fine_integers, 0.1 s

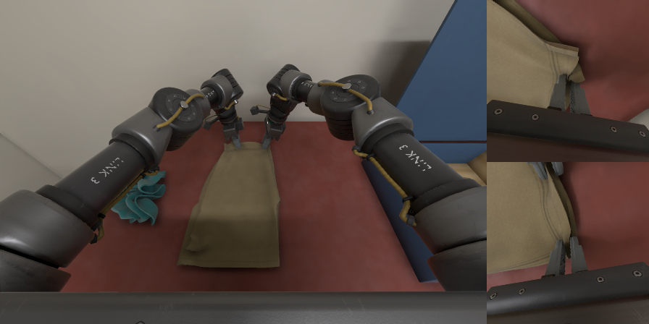R 660 -88 11, -7 24 -97, 100 0 -7, 10. L 661 21 13, -7 -25 -97, 100 0 -7, 9. Base. Head 0 52. Camera 121 0 578, 62 0 -79, 0 -100 0
66036,-8833,1111,-20623,-20531,-1780,1032,66068,2092,1295,21081,21264,-3372,916,0,0,0,-16,9073

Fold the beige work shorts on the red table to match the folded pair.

66246,-8938,581,-20731,-20519,-1701,512,66223,2183,581,21087,21287,-3348,409,-16,0,0,-14,9073
